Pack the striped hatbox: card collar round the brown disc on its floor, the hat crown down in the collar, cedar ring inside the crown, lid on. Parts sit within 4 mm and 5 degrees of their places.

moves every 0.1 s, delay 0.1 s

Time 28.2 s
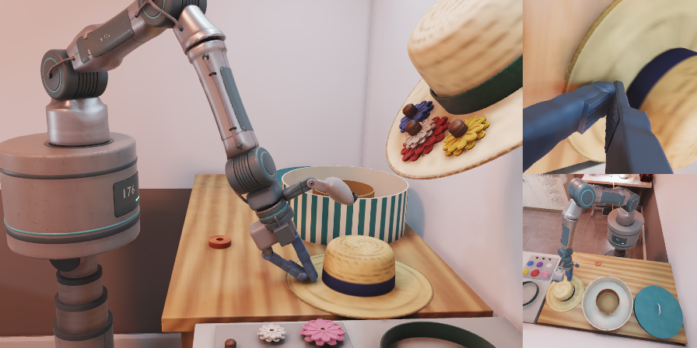C515 R523617485548587502587452506000e452481518

R443503500
R443503500
R443503500
R443503500
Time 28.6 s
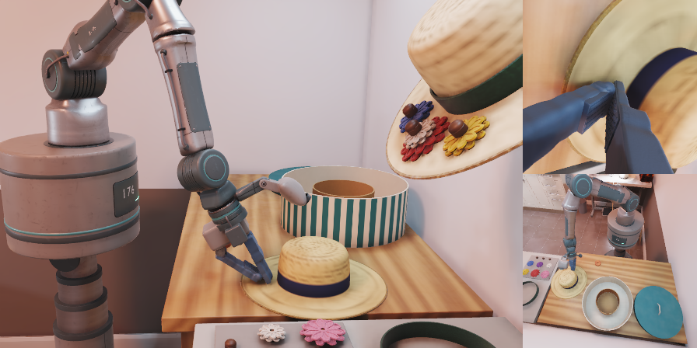C515 R500617483548588502587452506000e442475512

R443503500
R443503500
R444503500
R446503500
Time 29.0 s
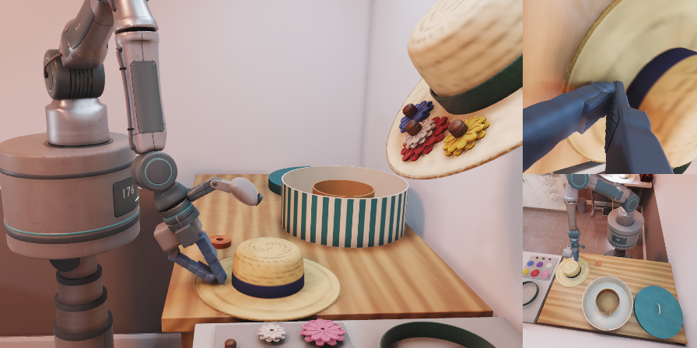C515 R477617482548587502587451506000e430471505

R453502501501500502500
R463501501
R479500501
R492500502
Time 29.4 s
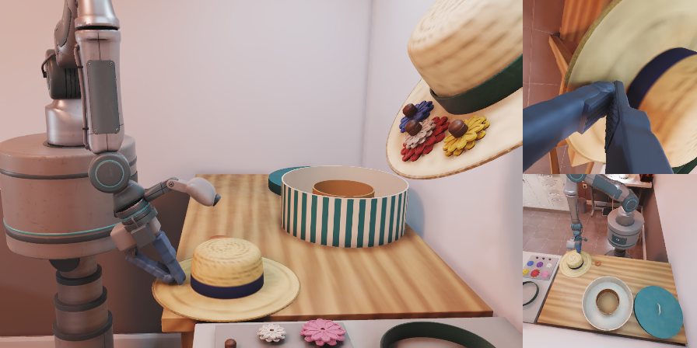C515 R458618481548588502587452506000e418469499

hold
hold
R498495502
R496490502500500500510
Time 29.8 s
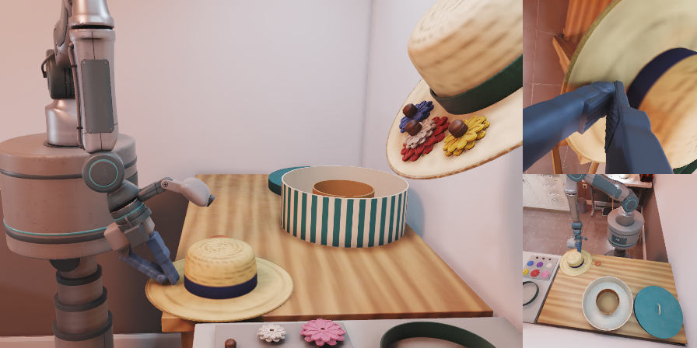C515 R456618481547588503588453506000e417468499

R486485501500500497506
R476485500501500493512
R473492500502500484500
R476500500502499477520
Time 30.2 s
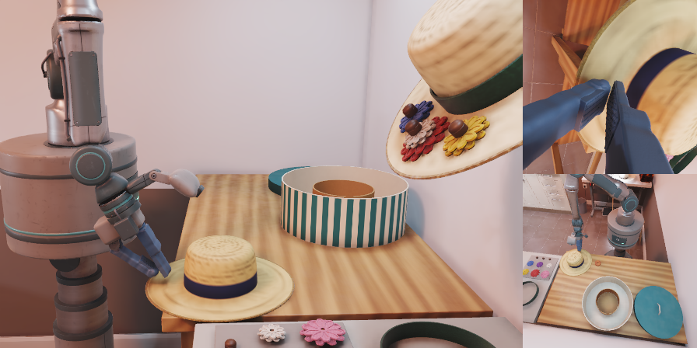C515 R451613481551586503586449505002e411465499

R478504499502500473500
R480504499502500472506
R485503500502500472500
R492503501502501472500
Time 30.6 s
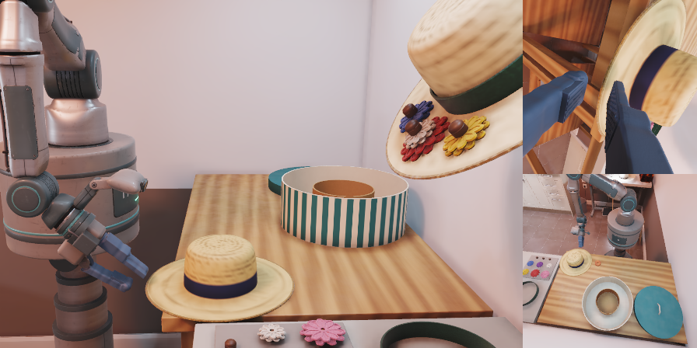C515 R441614480579561505561421504028e390480485

R499502501502501472500
R503501501501500472500
R505500501501500473500
R506500502502501475500
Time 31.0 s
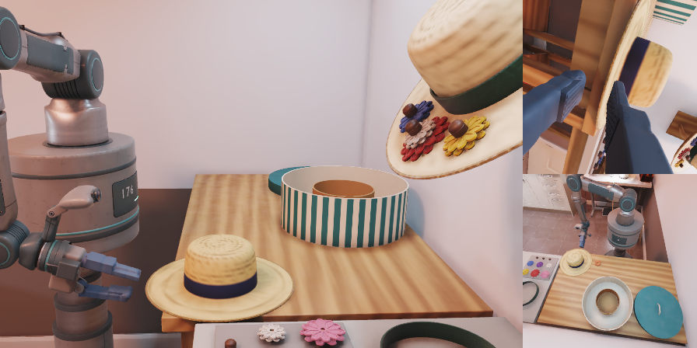C515 R439615479597524506524403502028e377505477

R504499502501501484500
R501499501500500494500
R499498501500500499500
R499499501
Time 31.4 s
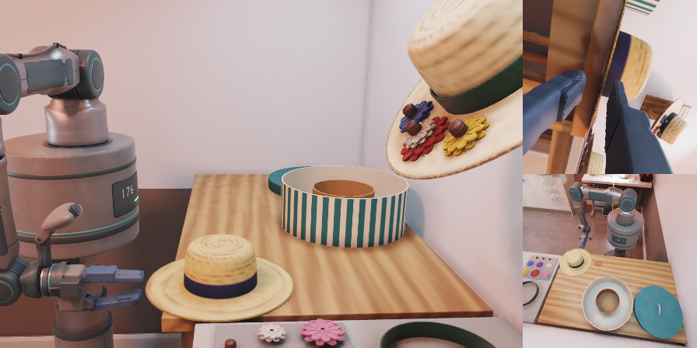C515 R441615480600500506500400500028e377521475

R502499501
R515500501
R528500502
R527500502
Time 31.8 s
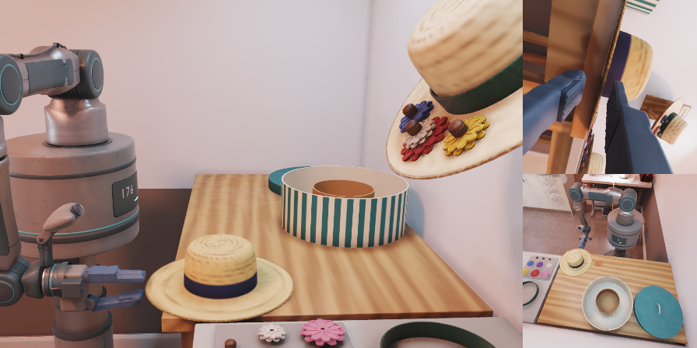C515 R443615480600500506500400500028e379521475

R518499502
R508499501
hold
hold
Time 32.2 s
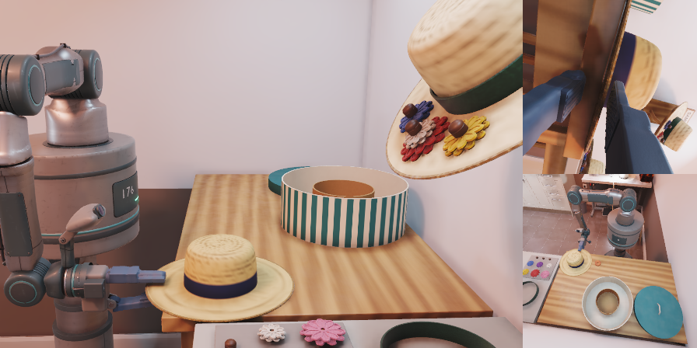C515 R452616480600500507500400500028e388521475

R499498501500500500472
hold
hold
R499499501
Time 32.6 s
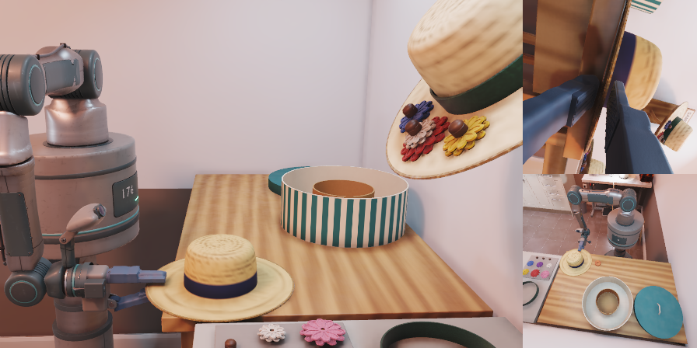C515 R452616480600500506500400500004e388521475

hold
hold
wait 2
R499488501
R500476501501500499500
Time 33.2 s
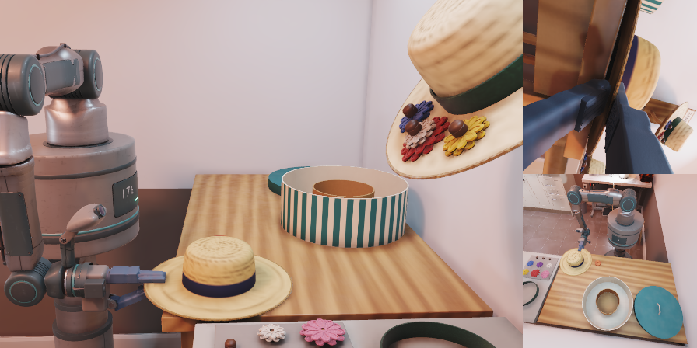C515 R452616480600501506501400499002e388521475

R500466501507500500500
R500461501515500500500
R500461501523500501500
R500463501528500501500
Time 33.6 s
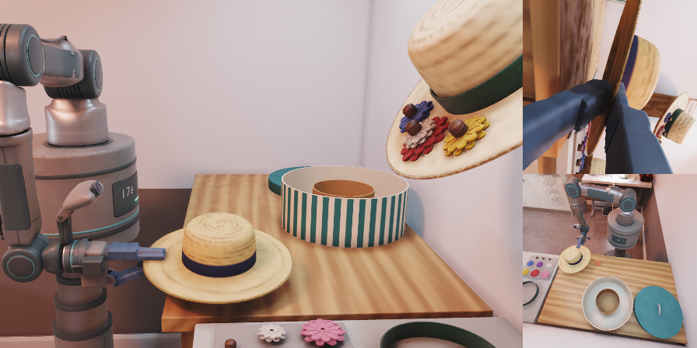C515 R452601480600501506502401484002e388508476

R501463501532500501500
R501462501536500501500
R501464501538501501500
R501467501539501502500
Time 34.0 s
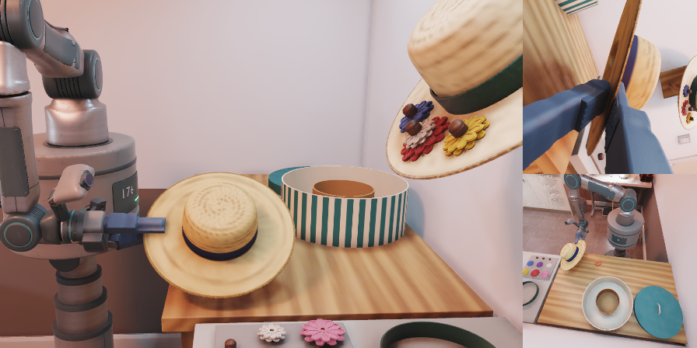C515 R453586480600501507505422438002e388493480

R501473501540500502500
R501479501541500502500
R501488501541501502500
R501494501541501502500
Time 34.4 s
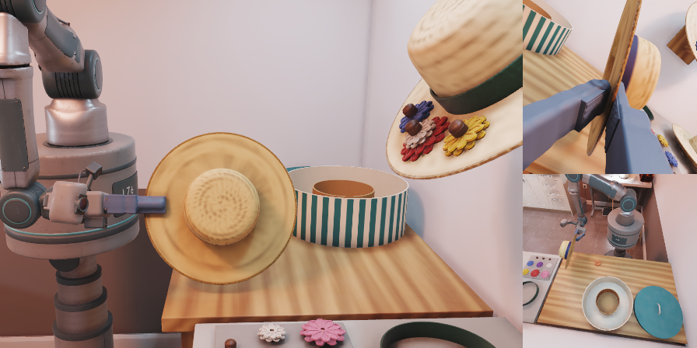C515 R454576480600501507507471405002e389482484

R501501501541501502500
R501507501541500502500
R501514501542500502500
R501519501542501502500
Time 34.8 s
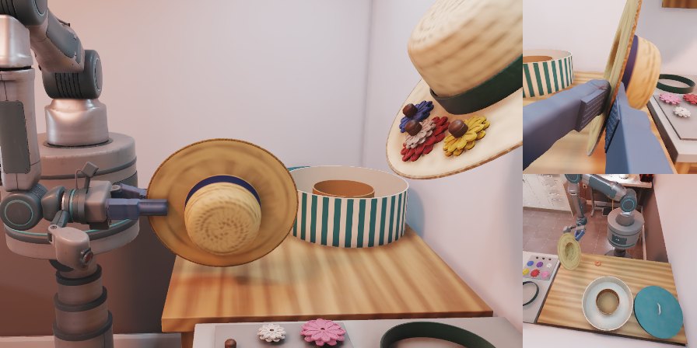C515 R454578480600500507507532406002e389483484

R500519502540501503500
R500516502539501503500
R501510501538500503500
R501507501537500502500
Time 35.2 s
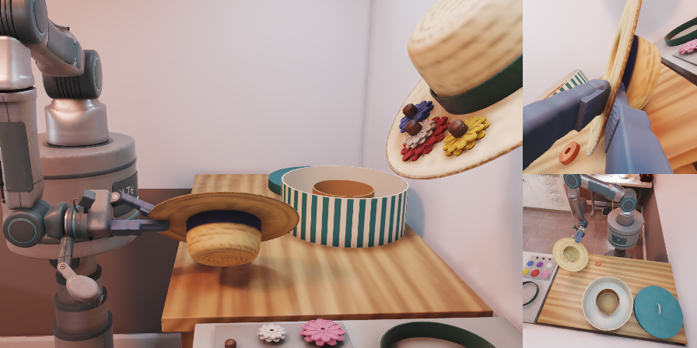C515 R455586481600500507504581441002e390491481

R501508501534500502500
R500511501531501502500
R500511501525501502500
R500510501519500501500
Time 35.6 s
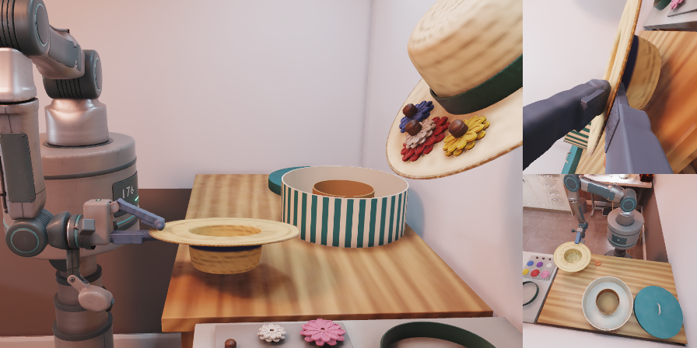C515 R455591480600500507501599486002e391496479

R500510501511500500500
R499511501
R499509501
R499505501500500500500
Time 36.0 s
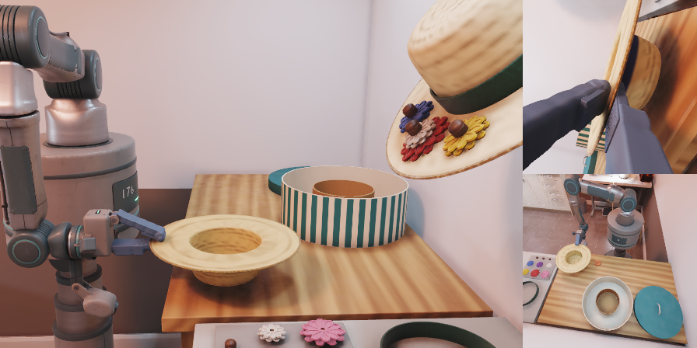C515 R456596480600500507500600500002e391501478

R499502501
hold
hold
R500498501
R500498501500500500522
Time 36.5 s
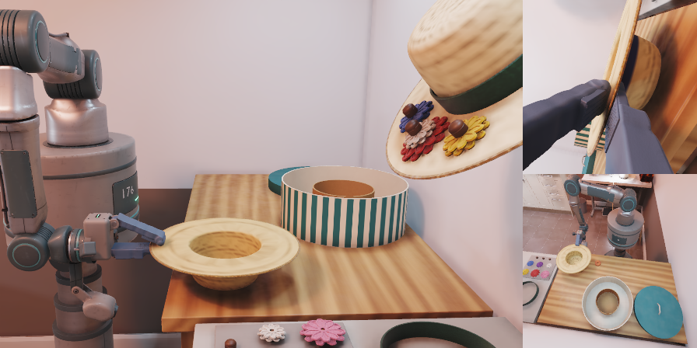C515 R456597480600500507500600500002e391503478

hold
hold
hold
hold
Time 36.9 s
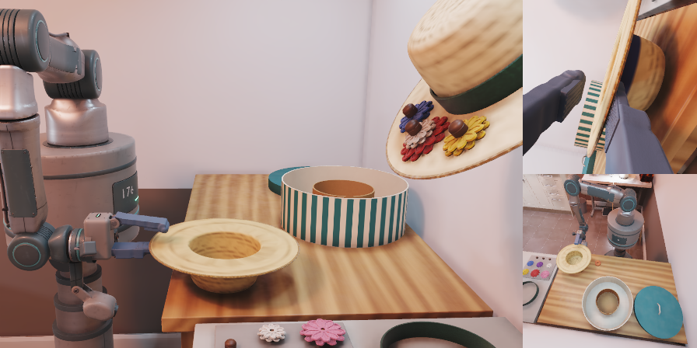C515 R456597480600500507500600500028e391502478

hold
R498503501
R494507501
R482505500
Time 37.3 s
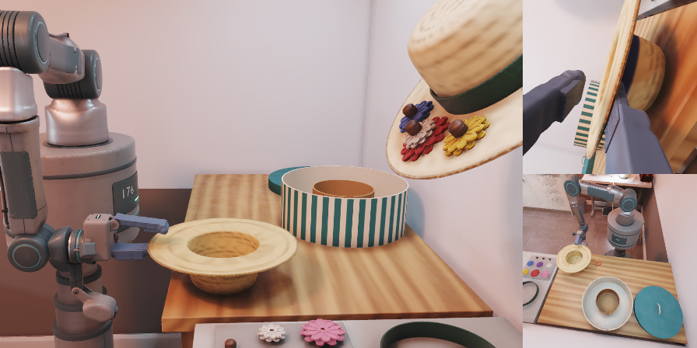C515 R455598480600500507500600500028e391503477

R469500499
R464497499499499500500
R467493500496496501500
R479486502490489505500
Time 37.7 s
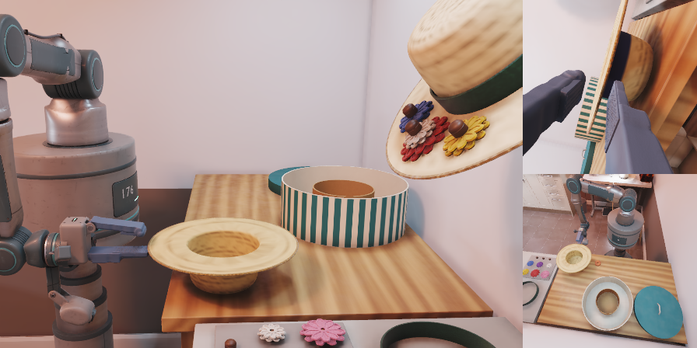C515 R443599480600500508500600499028e381505477

R491479503483482509500
R498475504479478510500
R501475504479477510500
R504479503479478510500
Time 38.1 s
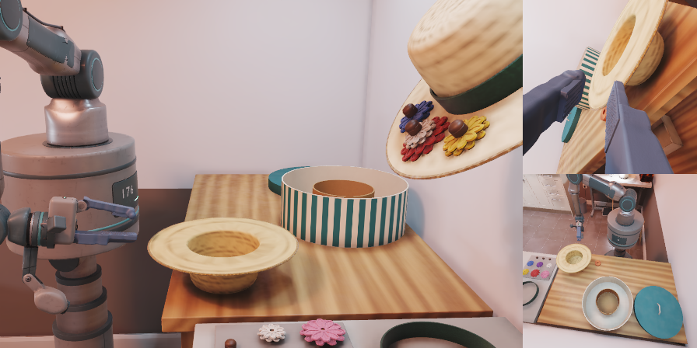C515 R439590481594517531491596473028e378489481

R508483503479478510504
R514487502479478510500
R519491501479478511508
R523496501479478511500
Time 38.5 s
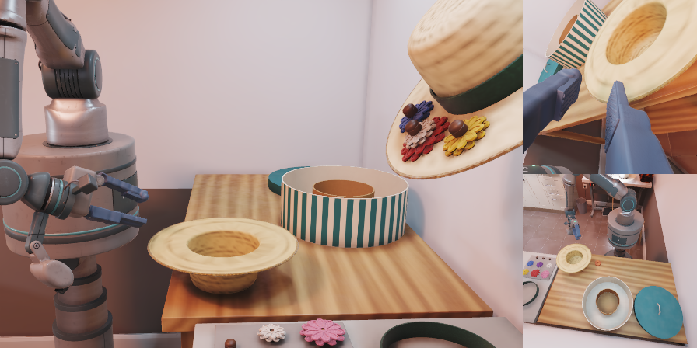C515 R444584481576543549491581442035e389472489

R527500500480478510504
R529501500480479510500
R529501499479479510503
R529501499479479510500
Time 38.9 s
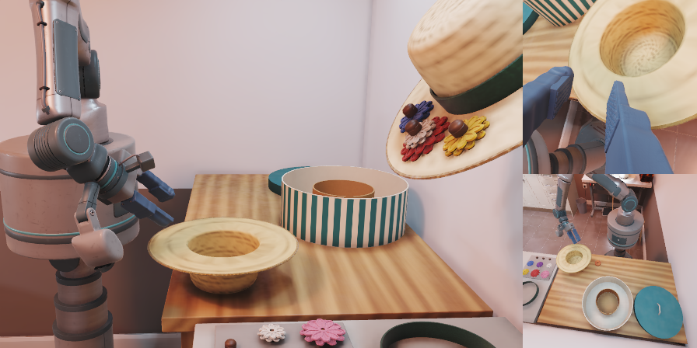C515 R457585481547572551505556417043e409461501

R529501498479479510504
R530501497479479510500
R530500497479478510504
R530500497479478510500
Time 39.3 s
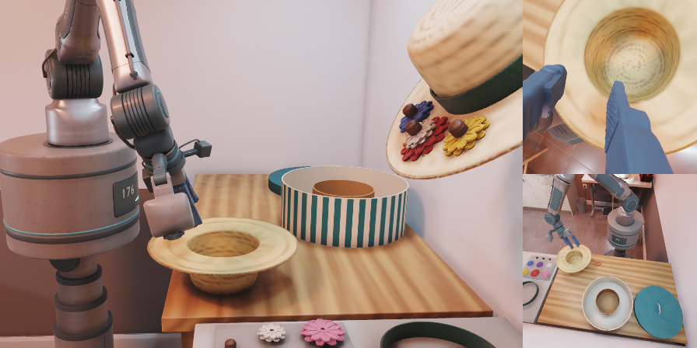C515 R469586480523589539524534409050e419458509

R530500497479479510504
R530500497479479510500
R528499496481480509500
R518498498488488506500
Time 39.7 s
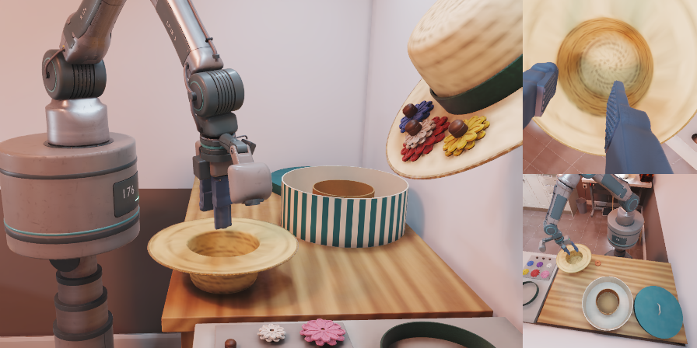C515 R482586478500599513550511414055e433457520

R506498499495496502500
hold
hold
R499499502
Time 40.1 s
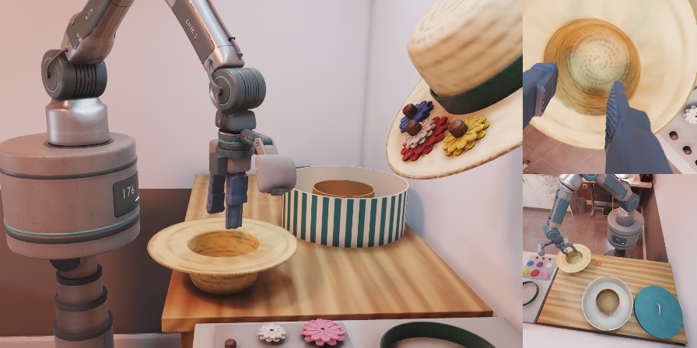C515 R485586477496600506555507417055e437458523

hold
R498499502
R498499502
hold
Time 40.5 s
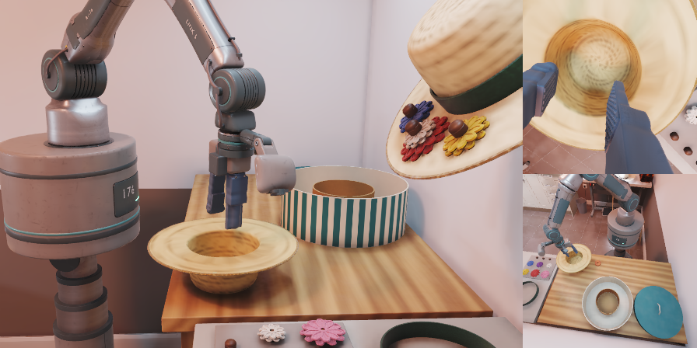C515 R485586478496600506555507417055e437457523

R499499502
hold
hold
R501516500
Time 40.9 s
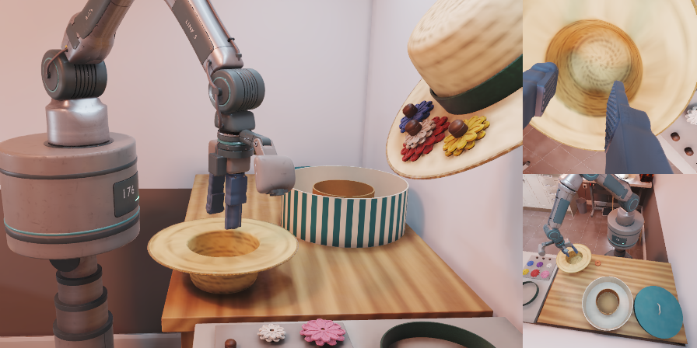C515 R485587478496600506555507417055e437457523

R502534500
R502544500
R501541500500500500504
R499537500
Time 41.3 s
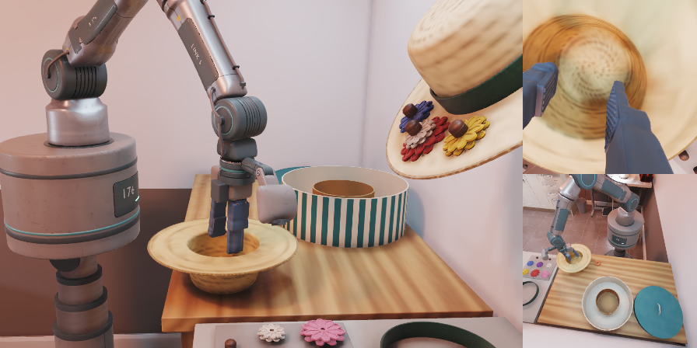C515 R486601478495600506555508417055e442465520

R499532500499500499515
R500523500
R501514499500500500520
R501506499
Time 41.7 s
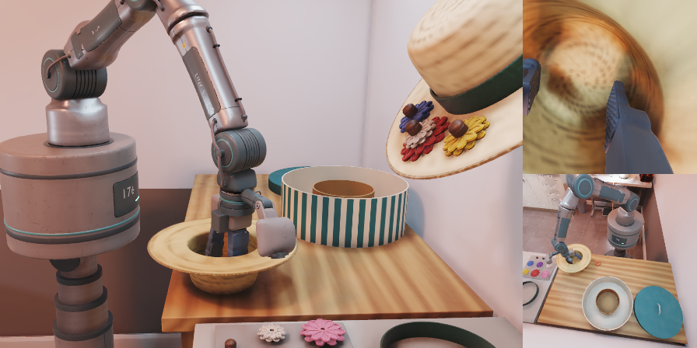C515 R486614477496600506555507417075e446475515

hold
hold
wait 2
R499478501
R500455501
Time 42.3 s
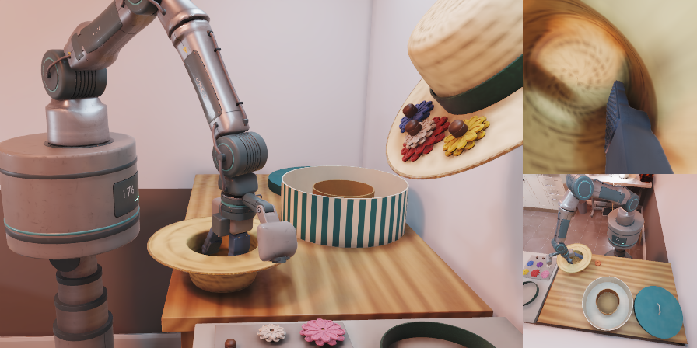C515 R486615477496600506555508417089e446476515

R502442503
R504445508
R511451515500500500500
R518457523
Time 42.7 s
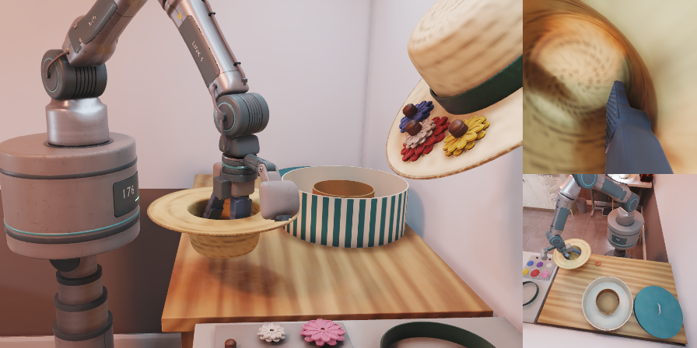C515 R487595478496600506555507417089e441463521

R526467531
R530479537
R533490541
R534495542
